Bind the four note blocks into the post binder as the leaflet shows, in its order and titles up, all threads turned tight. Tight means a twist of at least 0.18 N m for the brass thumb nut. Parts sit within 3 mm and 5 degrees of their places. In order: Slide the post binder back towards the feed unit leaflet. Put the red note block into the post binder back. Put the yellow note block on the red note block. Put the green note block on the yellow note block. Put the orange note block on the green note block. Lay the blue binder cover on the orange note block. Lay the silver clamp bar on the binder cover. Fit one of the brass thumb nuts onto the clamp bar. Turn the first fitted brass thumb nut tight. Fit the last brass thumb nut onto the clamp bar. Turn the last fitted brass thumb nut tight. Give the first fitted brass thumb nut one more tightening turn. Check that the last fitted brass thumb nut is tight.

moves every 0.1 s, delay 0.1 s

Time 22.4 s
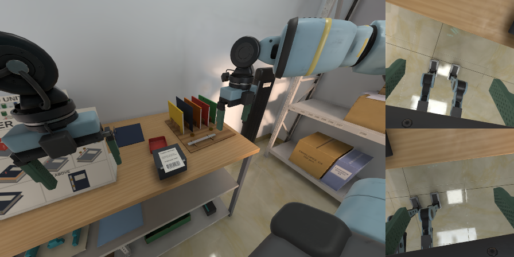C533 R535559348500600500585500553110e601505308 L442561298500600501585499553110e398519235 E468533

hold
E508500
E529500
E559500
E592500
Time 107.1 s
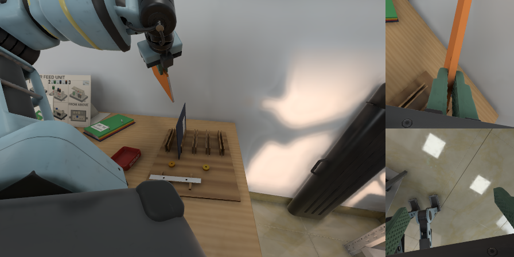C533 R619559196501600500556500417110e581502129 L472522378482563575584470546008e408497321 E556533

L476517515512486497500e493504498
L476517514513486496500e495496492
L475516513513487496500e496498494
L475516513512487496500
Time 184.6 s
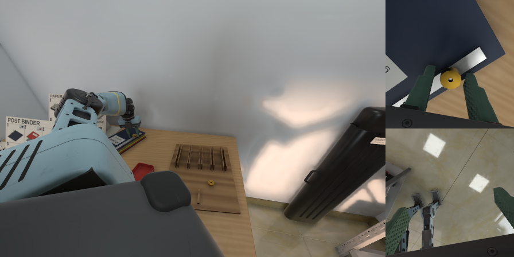C533 R627561202501600500556500417110e585502137 L407624418502600501598498520038e411543344 E556533

L500500500500459500500
L500500500500450500500
L501500501500448500500
L500500501500448500500
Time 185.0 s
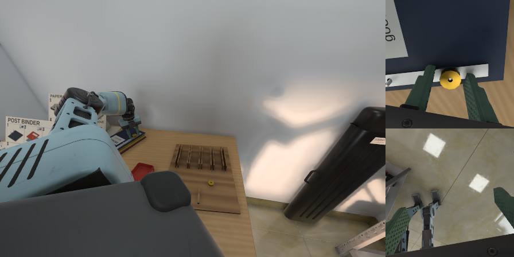C533 R627561202501600500556500417110e585502137 L407624418501600502562498578038e412543344 E556533

L500501500500448499500
L500500500500448499500
L500500500500449500500
L500500500500449500500e499501500
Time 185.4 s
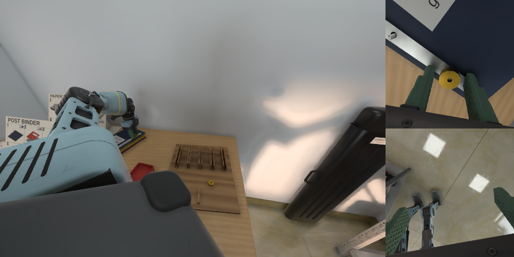C533 R627561202501600500556500417110e585502137 L407624418501600502489499599038e412542345 E556533

L501500500500448500500
L501500500500448500500
L500500500500448500500
L500500500500449499500
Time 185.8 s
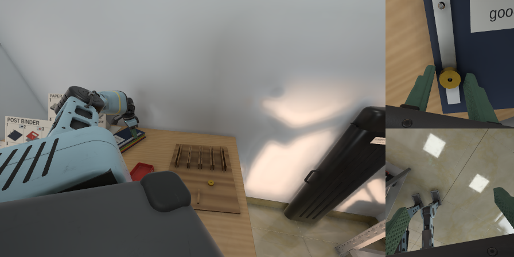C533 R627560201501600500556500417110e585501137 L407623418501600502428500569038e412542345 E556533

L500500500500449499500
L500500500500448500500
L500500500500448500500
L500500500500448500500
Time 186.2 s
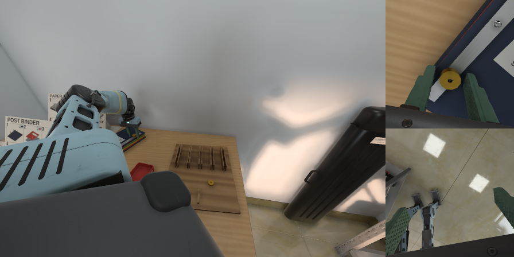C533 R627560201501600500556500417110e585501137 L407623418501600502400501498038e413541345 E556533

L500500500500448500500
L500500500500449500500
L500500500500449500500
L500500500500448499500
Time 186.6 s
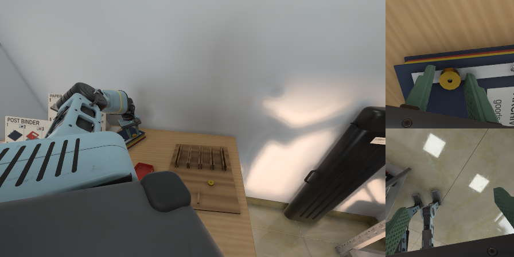C533 R627560201501600500556500417110e585501137 L407623418501600502438502422038e415539346 E556533

L500500500500448499500
L500500500499448500500
L500500500499448500500
L500500500500449500500
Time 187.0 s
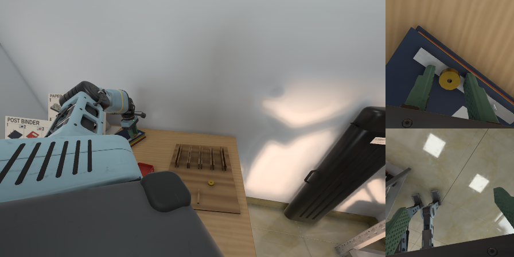C533 R627560201501600500556500417110e585501137 L407623418501600501502501400038e417538347 E556533

L500500500500449500500
L500500499500448500500
L500500499500448500500
L500500500500448499500
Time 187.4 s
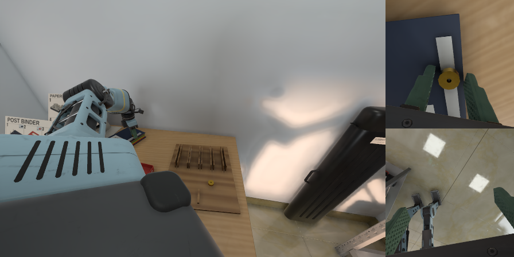C533 R627560201501600500556500417110e585501137 L407623418501600502572501431038e419537348 E556533

L500500500500452499500e503499501
L500500500500470500500
hold
hold
